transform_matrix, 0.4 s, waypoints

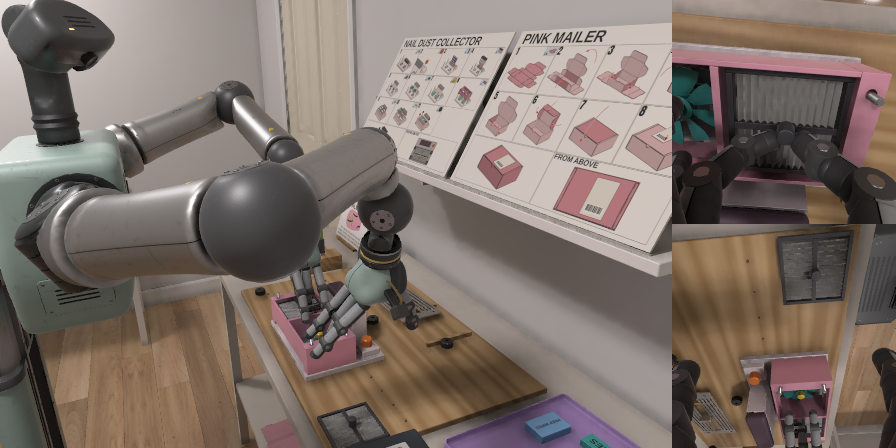R 465 -269 176, 1 25 -97, -100 1 -1, 126, tips 0 -74 145, 23 102 129, 0 74 146, -23 97 134. L 452 39 96, -1 -2 -100, 0 100 -2, 7, tips 0 14 145, 23 -79 144, 0 -11 146, -23 -79 144. Base. Camera 145 -936 614, 35 88 -32, 92 -39 -4
right matrix: -0.012 -1.000 0.010 0.465 -0.968 0.014 0.251 -0.269 -0.251 -0.007 -0.968 0.176; gripper: 0.126; thumb: 0.000 -0.074 0.145; index: 0.023 0.102 0.129; middle: 0.000 0.074 0.146; ring: -0.023 0.097 0.134
left matrix: -1.000 0.000 -0.008 0.452 0.000 1.000 -0.017 0.039 0.008 -0.017 -1.000 0.096; gripper: 0.007; thumb: 0.000 0.014 0.145; index: 0.023 -0.079 0.144; middle: 0.000 -0.011 0.146; ring: -0.023 -0.079 0.144
base: 0.000 0.000 0.000

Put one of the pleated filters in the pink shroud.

right matrix: -0.012 -1.000 0.010 0.448 -0.987 0.014 0.160 -0.276 -0.160 -0.008 -0.987 0.138; gripper: 0.106; thumb: 0.000 -0.061 0.145; middle: 0.000 0.060 0.147; ring: -0.023 0.102 0.129
left matrix: -1.000 0.000 -0.008 0.451 0.000 1.000 -0.017 0.039 0.008 -0.017 -1.000 0.096; gripper: 0.009; thumb: 0.000 0.015 0.145; middle: 0.000 -0.011 0.147; ring: -0.023 -0.080 0.144
